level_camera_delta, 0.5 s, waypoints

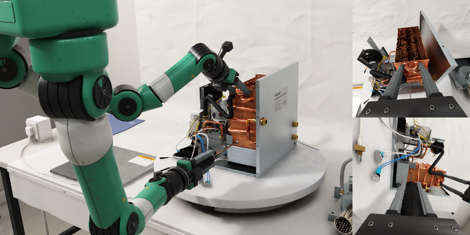R 72 509 1167, 62 0 78, -6 -100 4, 27. L 179 331 1273, 50 58 64, 79 0 -61, 42. Base. Camera 689, -2 30 95, 100 6 0

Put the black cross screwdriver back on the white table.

R496501497557499574473 L500500502500500500491
